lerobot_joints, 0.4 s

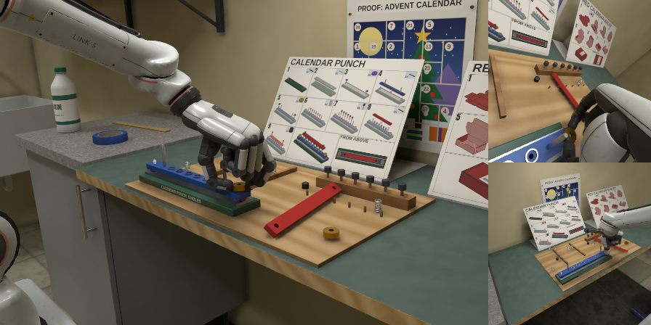R joints -5 -10 126 -60 57 66, 526 -71 909, 2 -4 -100, 62 -78 4, 10, tips 21 44 154, 26 86 157, 9 64 89, -14 61 80, -31 59 72. Torso joints 363. Base. Camera -57 -750 1229, 63 72 -28, 74 -67 -5
{"j1.pos": -4.6, "j2.pos": -10.5, "j3.pos": 126.3, "j4.pos": -59.8, "j5.pos": 57.5, "j6.pos": 66.2, "grip.pos": 7, "thumb_x.pos": 21.4, "thumb_y.pos": 43.9, "thumb_z.pos": 154.0, "index_x.pos": 26.0, "index_y.pos": 86.1, "index_z.pos": 156.8, "middle_x.pos": 9.0, "middle_y.pos": 64.2, "middle_z.pos": 88.8, "ring_x.pos": -14.0, "ring_y.pos": 60.8, "ring_z.pos": 79.7, "little_x.pos": -31.1, "little_y.pos": 59.2, "little_z.pos": 72.3, "t1.pos": 362.7, "forward.pos": 0.0, "left.pos": 0.0, "turn_left.pos": 0.0}

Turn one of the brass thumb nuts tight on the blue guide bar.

{"j1.pos": -4.7, "j2.pos": -10.4, "j3.pos": 126.3, "j4.pos": -59.8, "j5.pos": 57.8, "j6.pos": 66.4, "grip.pos": 14, "thumb_x.pos": 22.1, "thumb_y.pos": 35.7, "thumb_z.pos": 154.1, "index_x.pos": 25.0, "index_y.pos": 95.6, "index_z.pos": 156.0, "middle_x.pos": 9.0, "middle_y.pos": 63.2, "middle_z.pos": 93.8, "ring_x.pos": -14.0, "ring_y.pos": 59.8, "ring_z.pos": 81.7, "little_x.pos": -30.1, "little_y.pos": 57.2, "little_z.pos": 75.3, "t1.pos": 362.7, "forward.pos": 0.1, "left.pos": -0.1, "turn_left.pos": 0.0}
